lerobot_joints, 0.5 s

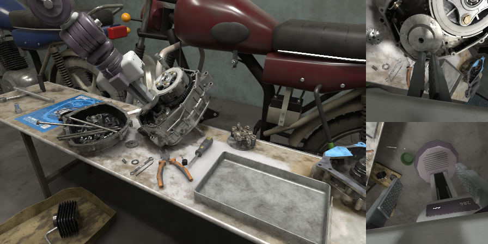R joints 138 4 -85 115 -72 47 -149, 306 43 493, 0 0 -100, 0 -100 0, 104. L joints 48 102 -94 104 -7 -7 -23, 370 610 150, 59 10 -80, 77 -37 52, 9. Torso joints 528. Camera 288 14 406, 25 85 -47, 96 -29 0
{"right_j1.pos": 138.5, "right_j2.pos": 4.3, "right_j3.pos": -84.7, "right_j4.pos": 114.8, "right_j5.pos": -72.3, "right_j6.pos": 46.6, "right_j7.pos": -149.5, "right_grip.pos": 100, "left_j1.pos": 47.8, "left_j2.pos": 102.1, "left_j3.pos": -94.4, "left_j4.pos": 103.5, "left_j5.pos": -6.7, "left_j6.pos": -7.4, "left_j7.pos": -22.7, "left_grip.pos": 9, "t1.pos": 527.8}

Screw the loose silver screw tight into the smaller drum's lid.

{"right_j1.pos": 138.4, "right_j2.pos": 4.3, "right_j3.pos": -84.7, "right_j4.pos": 114.9, "right_j5.pos": -72.3, "right_j6.pos": 46.4, "right_j7.pos": -149.4, "right_grip.pos": 100, "left_j1.pos": 55.7, "left_j2.pos": 102.0, "left_j3.pos": -98.4, "left_j4.pos": 103.3, "left_j5.pos": -11.0, "left_j6.pos": -7.7, "left_j7.pos": 24.0, "left_grip.pos": 12, "t1.pos": 528.6}
